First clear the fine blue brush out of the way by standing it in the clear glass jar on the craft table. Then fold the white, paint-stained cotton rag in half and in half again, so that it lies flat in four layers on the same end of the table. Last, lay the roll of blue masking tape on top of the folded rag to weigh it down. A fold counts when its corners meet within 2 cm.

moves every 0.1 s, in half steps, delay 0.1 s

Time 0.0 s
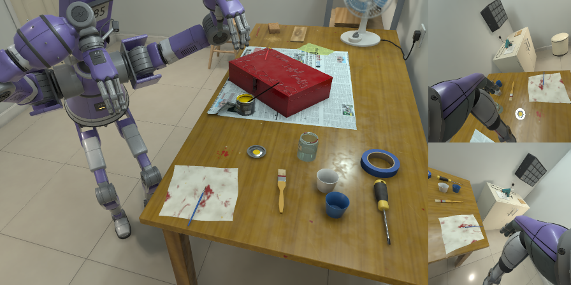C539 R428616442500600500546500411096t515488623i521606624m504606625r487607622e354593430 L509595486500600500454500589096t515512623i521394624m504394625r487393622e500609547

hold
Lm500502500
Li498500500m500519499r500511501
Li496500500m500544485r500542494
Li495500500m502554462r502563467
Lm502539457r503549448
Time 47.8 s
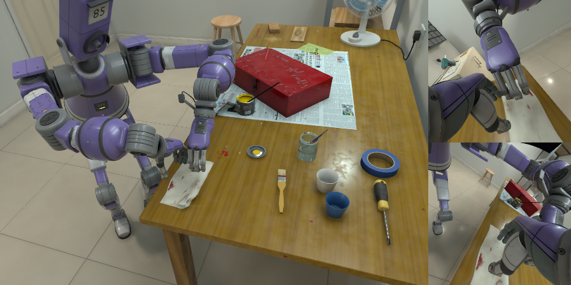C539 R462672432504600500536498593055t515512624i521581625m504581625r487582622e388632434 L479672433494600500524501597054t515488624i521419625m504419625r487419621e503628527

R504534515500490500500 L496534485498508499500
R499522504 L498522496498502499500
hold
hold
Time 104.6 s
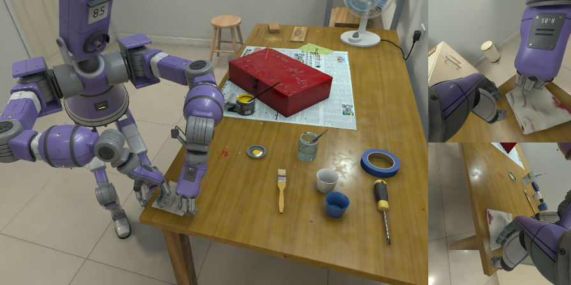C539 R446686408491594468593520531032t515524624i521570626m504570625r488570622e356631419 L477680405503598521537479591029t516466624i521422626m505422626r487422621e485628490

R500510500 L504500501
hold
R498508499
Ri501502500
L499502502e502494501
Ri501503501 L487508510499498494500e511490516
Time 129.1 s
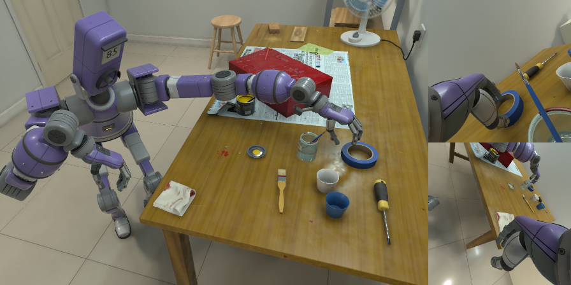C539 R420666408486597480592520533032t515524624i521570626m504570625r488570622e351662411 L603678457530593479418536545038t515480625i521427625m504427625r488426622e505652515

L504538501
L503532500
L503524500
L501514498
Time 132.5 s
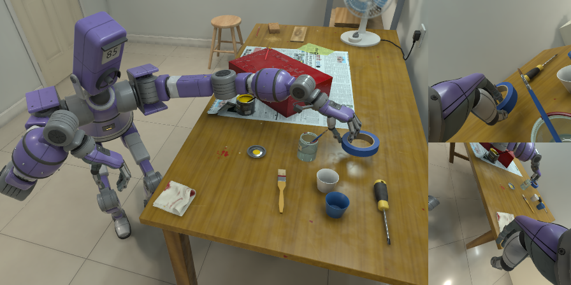C539 R420666408486597480592520533032t515524624i521570626m504570625r488570622e351662411 L602675458529593479418536545014t516469624i522440625m503441625r488432621e505650515

L500494500
L499474502498500496500
L494448501498500493500
L493424502494500491500
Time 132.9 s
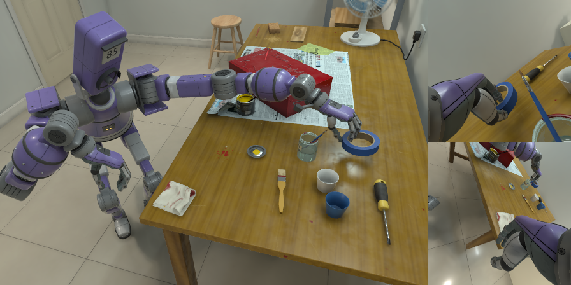C539 R420666408486597480592520533032t515524624i521570626m504570625r488570622e351662411 L602671458531593478419538545014t516469624i521440625m504441625r488432621e505649517

L490406500493502490500e495460516
L488398499494502488500
L483392492494502488500
L472402474493504490500e492476494
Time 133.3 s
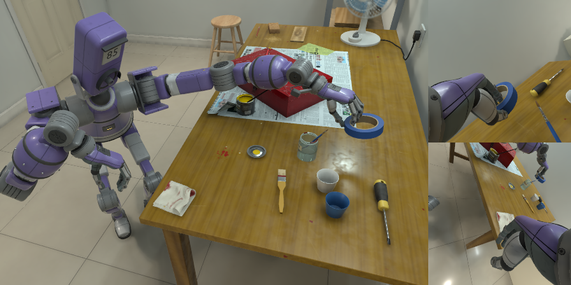C539 R420666408486597480592520533032t515524624i521570626m504570625r488570622e351662411 L600652457538589474423545544014t516469624i521440625m504441625r488432621e504640519

L459418454494508491500e495488486
L447446430498512493500e496498482
L440470417498514496500
L436486409498516499500
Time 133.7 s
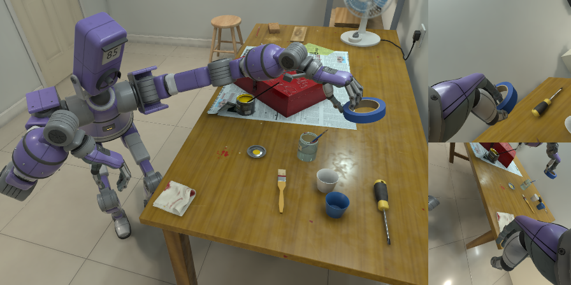C539 R420666408486597480592520533032t515524624i521570626m504570625r488570622e351662411 L591637447540586469428551547014t516469624i521440625m504441625r488432621e503639516

L434494411500518500500
L427500418500518500500
L417504428500518500500
L410512450502518501500
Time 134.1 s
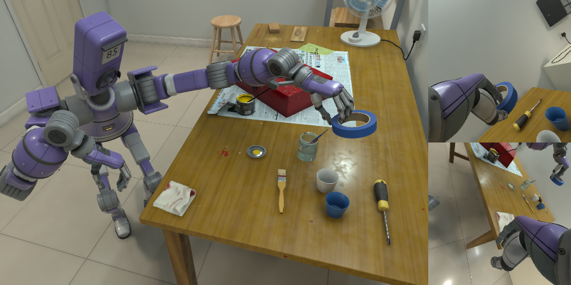C539 R420666408486597480592520533032t515524624i521570626m504570625r488570622e351662411 L577636429537586464434551556014t516469624i521440625m504441625r488432621e502640513

L400516467503520502500
L394522485503520502500
L391526498503520502500
L391528506505520504500t501464482
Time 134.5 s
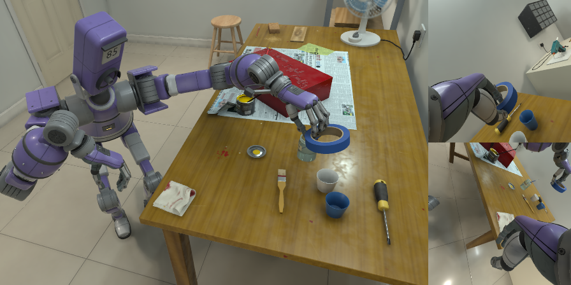C539 R420666408486597480592520533032t515524624i521570626m504570625r488570622e351662411 L556640423531587461442550565014t516469624i521440625m504441625r488432621e505645522

L394528508505520504500
L392528507505520504500
L394528505505518504500
L392528504506520505500
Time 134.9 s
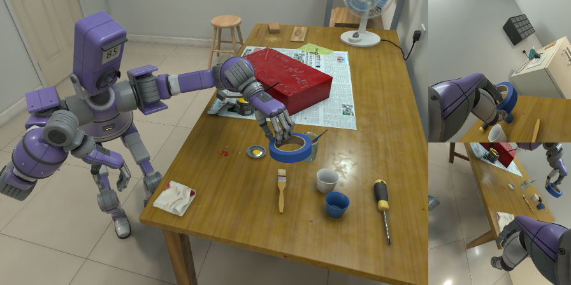C539 R420666408486597480592520533032t515524624i521570626m504570625r488570622e351662411 L533646424525588460451547573014t516469624i521440625m504441625r488432621e506648529

L392528504506520505500e500500517
L396528505505518504500
L391528506506520502500
L392528504506520502500
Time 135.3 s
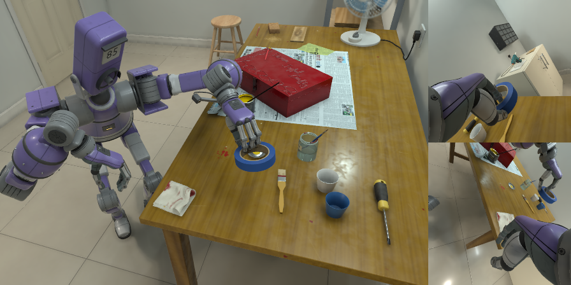C539 R420666408486597480592520533032t515524624i521570626m504570625r488570622e351662411 L510652425518590461460543581014t516469624i521440625m504441625r488432621e507649532

L393528502505518504500
L393530502505518504500
L393534502506520502500e496494485
L399540502508520503500
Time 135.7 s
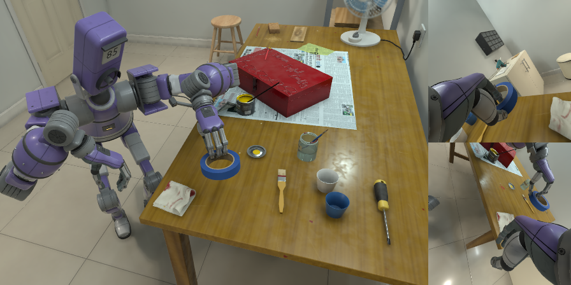C539 R420666408486597480592520533032t515524624i521570626m504570625r488570622e351662411 L488658426511592462471540587014t516469624i521440625m504441625r488432621e507649529

L403546500508520503500
L417548498508518503500
L430546497506516502500
L441540498506512502500
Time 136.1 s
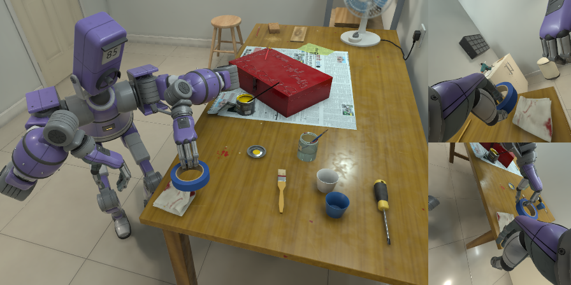C539 R420666408486597480592520533032t515524624i521570626m504570625r488570622e351662411 L469667426505594466482534592014t516469624i521440625m504441625r488432621e506650523

L456532499504510501500
L476516499
L490506500
hold
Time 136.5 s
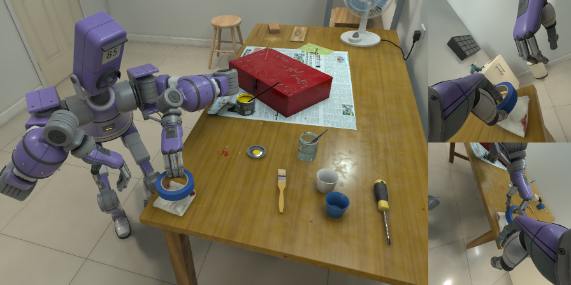C539 R420666408486597480592520533032t515524624i521570626m504570625r488570622e351662411 L461673425503595468487532594014t516469624i521440625m504441625r488432621e506651520

hold
L500516500502500501500e502502504
L500534500t500464483m501510496e500506503
L500546500502500501500
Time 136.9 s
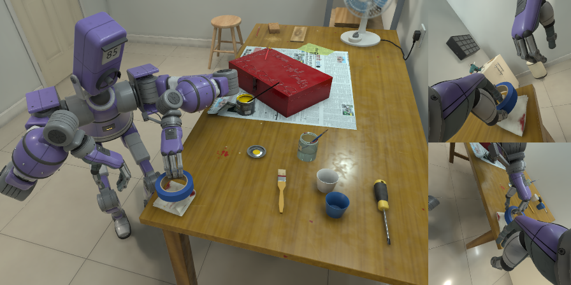C539 R420666408486597480592520533032t515524624i521570626m504570625r488570622e351662411 L461676426502595469487531594014t516469624i521440625m504441625r488432621e506651520

L500544500502500501500
L500538500
L498526499503500500500
L500514500
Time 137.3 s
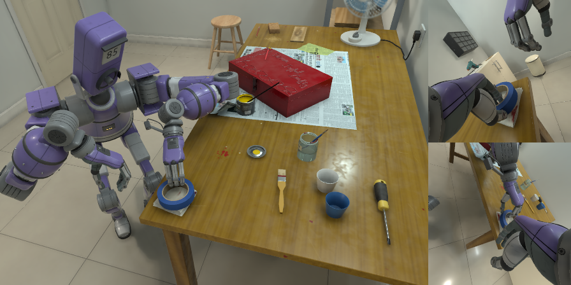C539 R420666408486597480592520533032t515524624i521570626m504570625r488570622e351662411 L461684426502595470487530595014t515469624i521440625m504441625r488431621e506655520

L500506500500500500500
Lt500471488i499517494m500508497r500504499
Lt499474490i499515494m500507497r500503499
hold
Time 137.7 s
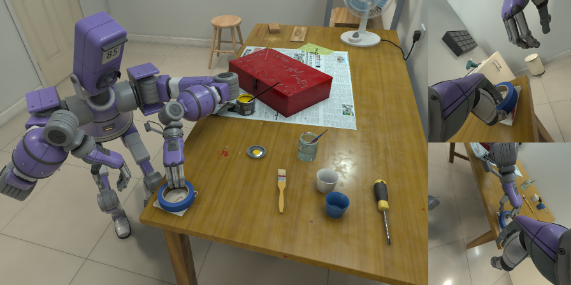C539 R420666408486597480592520533032t515524624i521570626m504570625r488570622e351662411 L461685426502595470487530595014t515469624i521440625m504441625r488431621e506655520

Lt499486496i499508498m500503499r500502500
Lt501499500i500499500m501500500r500500501
L500502500t501500500m500499500r500499500
Lt500500499i501498500m500498500r500498500
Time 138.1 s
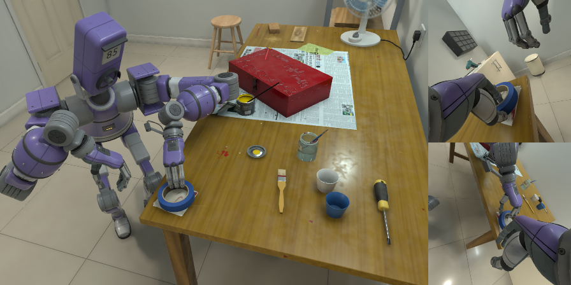C539 R420666408486597480592520533032t515524624i521570626m504570625r488570622e351662411 L461685426502595470487530595018t515471625i521438626m505439626r488430622e506655520

Lt500501499i500498500m500498500r500497500
Lt500502500i500497500m500497500r500497500
L500492500t500507500i500492500m500492500r500492500
L500476500t500507500i500491500m500491500r500491500
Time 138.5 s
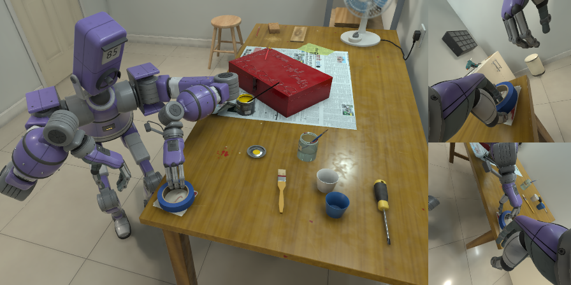C539 R420666408486597480592520533032t515524624i521570626m504570625r488570622e351662411 L461685426502596470487529595025t515474624i521434626m504435625r488425622e506655520

L503456500i500494500r500494500
L504442501r500499500
L514432508500502500500r500503500
L532422517500506500500r500504500e502472531
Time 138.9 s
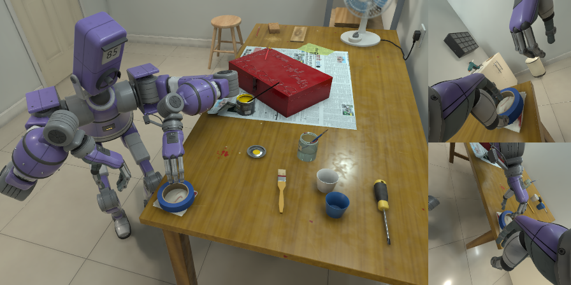C539 R420666408486597480592520533032t515524624i521570626m504570625r488570622e351662411 L462674426502595470487530595036t515479624i521428626m504428626r488421622e506651521

Re500502500 L548420526500510500500r500504500e502474547
L554424528500512500500t500499500r500504500e504492545
L552434527500510500500r500504500e503504532
L548448523500508500500
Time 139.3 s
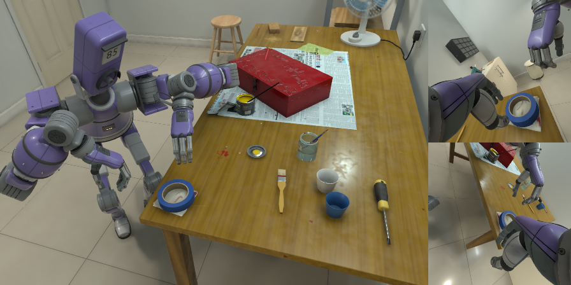C539 R420666408486597480592520533032t515524624i521570626m504570625r488570622e351662411 L472658431499595470494530595036t515478624i521428626m504428626r488426622e507649529

L532464517500506500500
L514484508
hold
hold
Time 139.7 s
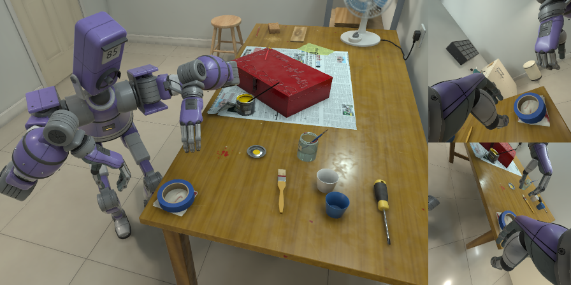C539 R420666408486597480592520533032t515524624i521570626m504570625r488570622e351662411 L476654434498595470497530595035t515478624i521428626m504428626r488427622e507649531

hold
L500500500
hold
hold
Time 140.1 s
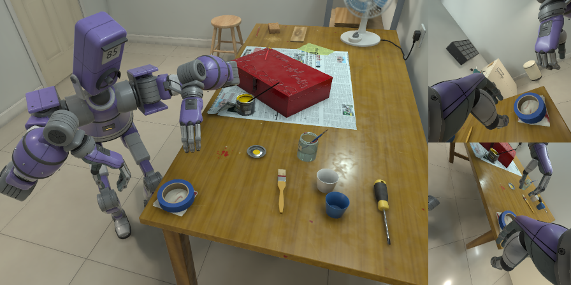C539 R420666408486597480592520533032t515524624i521570626m504570625r488570622e351662411 L476654434499595470497530595035t515478624i521428626m504428626r488427622e507649531

hold
hold
hold
hold
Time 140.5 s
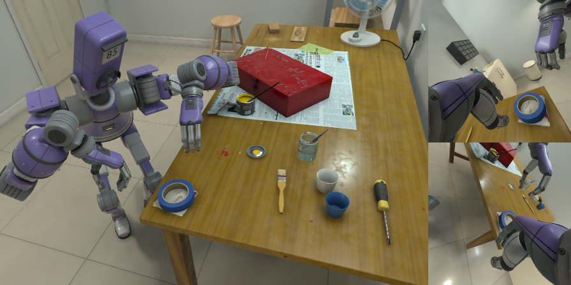C539 R420666408486597480592520533032t515524624i521570626m504570625r488570622e351662411 L476654434499595470497530595035t515478624i521428626m504428626r488427622e507649531

done
